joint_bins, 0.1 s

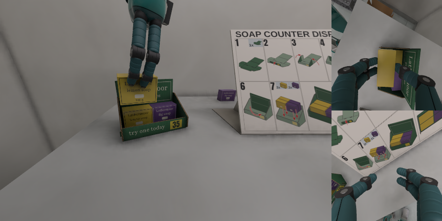R joints 87 83 -58 136 -114 61 -7, 480 -148 133, 55 33 -77, 11 -94 -33, 42, tips 0 -30 146, 12 29 147, -12 29 147. L joints 136 74 -104 129 -67 88 129, 350 222 143, -10 24 -97, 58 80 14, 30, tips 0 23 145, 12 -24 146, -12 -24 146. Torso joints 431. Base. Head 32 21. Camera 182 48 157, 80 49 -35, 52 -85 0

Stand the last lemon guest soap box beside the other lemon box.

128 128 128 128 128 128 128 85 128 128 128 128 128 128 128 128 128 124 128 127 127 126 126 126 30 128 128 128 128 128 128 128 128 128 128 128 128 128 128 128
